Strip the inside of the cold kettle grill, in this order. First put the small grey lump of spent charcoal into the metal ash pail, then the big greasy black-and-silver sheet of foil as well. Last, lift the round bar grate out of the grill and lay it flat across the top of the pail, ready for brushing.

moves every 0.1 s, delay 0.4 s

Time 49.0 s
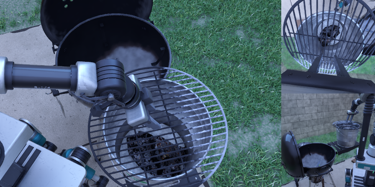C560 R515687339539591510476499597062e400610320

hold
R499496500
hold
hold
hold
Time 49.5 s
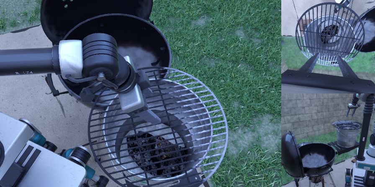C560 R512671339539591510476499597080e397609320

hold
hold
hold
hold
hold
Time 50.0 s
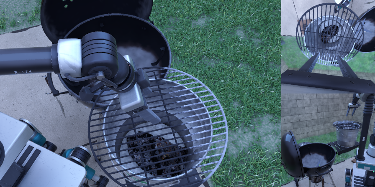C560 R512671339539591510476499597080e397609320

hold
hold
hold
hold
hold
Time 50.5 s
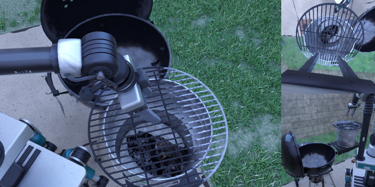C560 R512671339539591510476499597080e397609320

done
